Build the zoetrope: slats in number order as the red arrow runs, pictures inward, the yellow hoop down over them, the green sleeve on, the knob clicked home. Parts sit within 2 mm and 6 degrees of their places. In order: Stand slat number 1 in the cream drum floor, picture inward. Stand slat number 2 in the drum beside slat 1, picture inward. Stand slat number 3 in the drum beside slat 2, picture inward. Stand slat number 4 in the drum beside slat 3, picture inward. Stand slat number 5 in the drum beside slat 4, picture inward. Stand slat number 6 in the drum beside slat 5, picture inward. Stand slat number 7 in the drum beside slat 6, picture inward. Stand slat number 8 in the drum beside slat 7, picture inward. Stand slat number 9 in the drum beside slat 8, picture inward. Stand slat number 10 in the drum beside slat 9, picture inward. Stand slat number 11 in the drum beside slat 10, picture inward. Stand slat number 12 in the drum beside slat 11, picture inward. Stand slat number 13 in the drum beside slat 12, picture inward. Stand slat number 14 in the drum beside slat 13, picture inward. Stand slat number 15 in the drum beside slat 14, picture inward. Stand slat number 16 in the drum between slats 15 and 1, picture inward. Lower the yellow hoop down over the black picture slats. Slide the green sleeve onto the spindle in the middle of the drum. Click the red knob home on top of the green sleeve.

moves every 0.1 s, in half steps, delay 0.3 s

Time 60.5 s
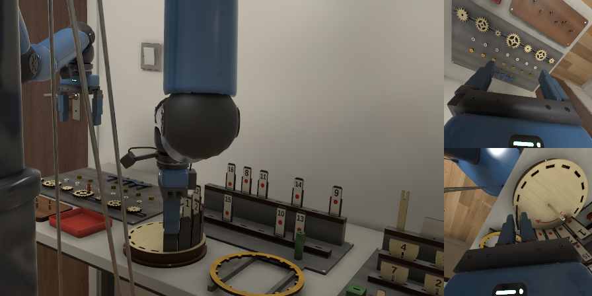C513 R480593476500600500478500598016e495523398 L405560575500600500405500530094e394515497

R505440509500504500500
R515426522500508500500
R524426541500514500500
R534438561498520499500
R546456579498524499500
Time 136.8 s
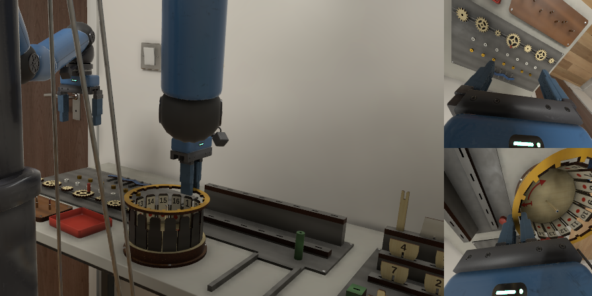C513 R486586512500600500446500416015e490526432 L405560575500600500405500530094e394515497

hold
hold
R500502500
R500506500500502500500
R500508500
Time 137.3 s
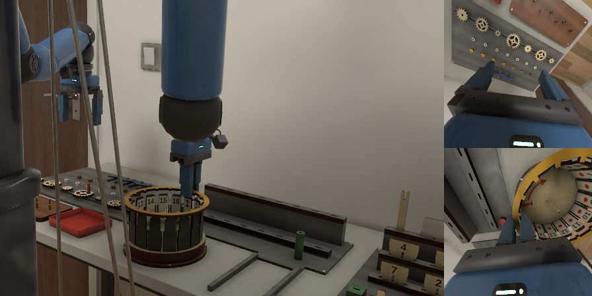C513 R486587512500600500446500416015e490526432 L405560575500600500405500530094e394515497

R500510500
R500510500
R500512500
R499518497
R499522497
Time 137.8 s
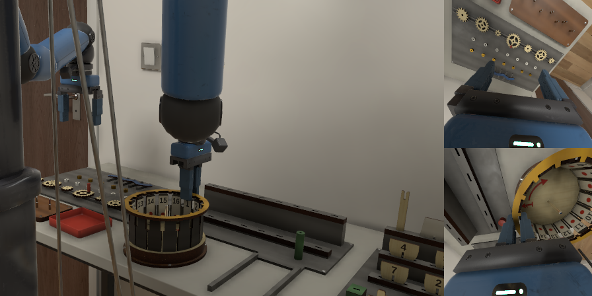C513 R486589512500600500446500416015e490526432 L405560575500600500405500530094e394515497

R500522500
R500518500
R500512500
R500508500
hold
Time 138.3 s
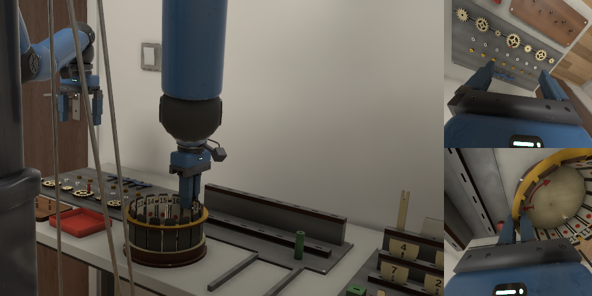C513 R486595512500600501446501416015e490526433 L405560575500600500405500530094e394515497

hold
hold
R500502496
R500500496500500500513
hold
hold
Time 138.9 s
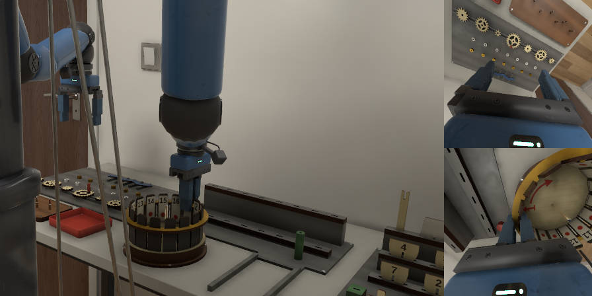C513 R486595512500600501446501416015e490526433 L405560575500600500405500530094e394515497

hold
hold
hold
R500498500
R500490500
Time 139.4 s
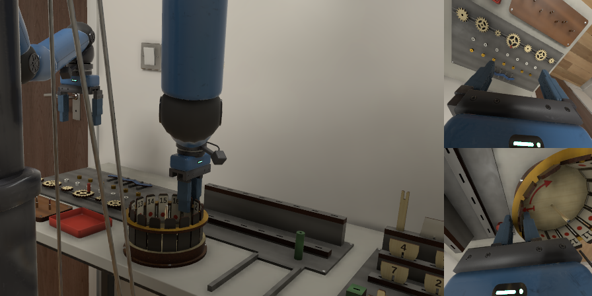C513 R486595512500600501446501416028e490526432 L405560575500600500405500530094e394515497

R500478500
R500462500
R503448499500500500512
R514444493
R529448489
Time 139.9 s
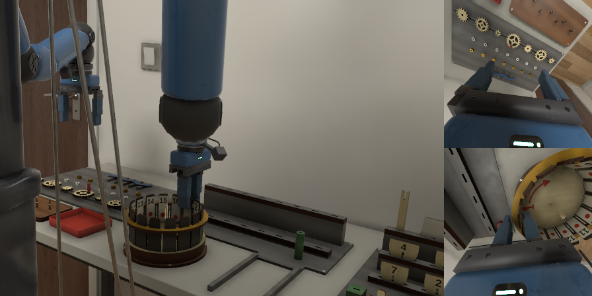C513 R486589512500600501446501416028e490526432 L405560575500600500405500530094e394515497

R552462481
R573478473
R594490465
R609498461
R615506457
